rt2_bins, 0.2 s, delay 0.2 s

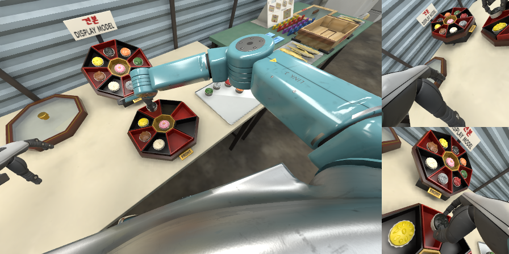R 569 16 79, 0 0 -100, 100 -4 0, 27, tips 15 17 125, 15 74 125, 7 45 62. L 407 391 102, 0 0 -100, -100 5 0, 96, tips 15 12 123, 21 -105 124, 4 -105 125. Base. Head -19 57. Camera 124 -22 529, 51 -17 -84, -32 -95 0

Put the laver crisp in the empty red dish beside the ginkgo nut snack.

0 128 128 119 128 128 128 224 128 128 128 128 128 128 128 128 128 128 128 128 128 128 128 0 128 128 128 128 128 128 128 128 128 128 128 128 128 128
